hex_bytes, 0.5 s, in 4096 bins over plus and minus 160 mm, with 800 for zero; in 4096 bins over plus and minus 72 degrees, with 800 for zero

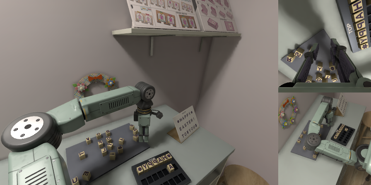R 23 444 448, 0 100 -1, -2 -1 -100, 31. Base. Camera 532, 0 42 91, 100 0 0

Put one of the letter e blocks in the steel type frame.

67463987480080233ABED800800800
